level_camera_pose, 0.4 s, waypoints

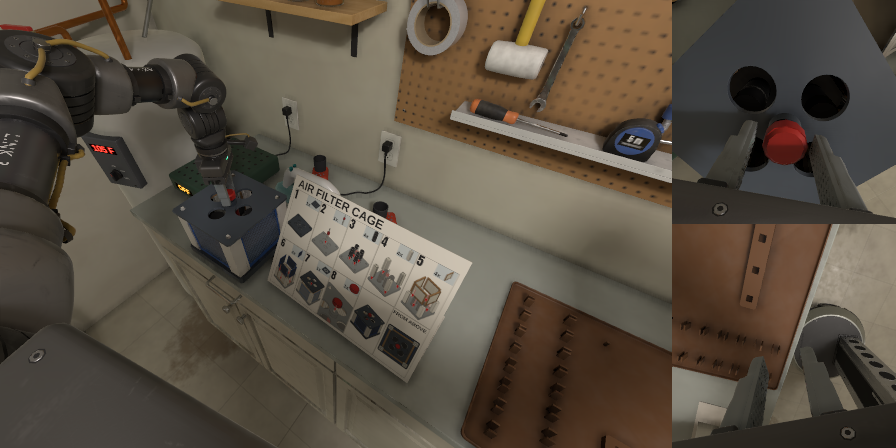R 477 391 20, 0 100 0, -9 0 -100, 30. L -276 518 609, 0 100 0, 7 0 -100, 48. Base. Head 25 46. Camera 1588, 0 72 70, 100 0 0
R619598255500600500491500400030 L431629402500600500507500400048 B500500500 E500500

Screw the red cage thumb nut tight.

L431629402500600500582500443048 B500500501
